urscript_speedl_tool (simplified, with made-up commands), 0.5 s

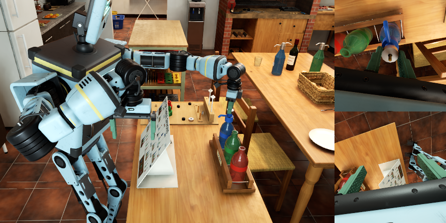R -97 498 702, 0 100 -1, -100 0 3, 110. L 334 680 1193, 0 100 0, 37 0 93, 33. Base. Camera 941, 1 50 86, 100 -2 0

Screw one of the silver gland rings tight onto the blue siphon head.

right: speedl(in_tool([0.000, 0.000, 0.000, 0.00, 0.00, 0.00]), a=5)
right: rq_move(0)
left: speedl(in_tool([0.000, 0.000, 0.000, 0.00, 0.00, -0.01]), a=5)
left: rq_move(143)
set_base([0.000, 0.000, 0.000])
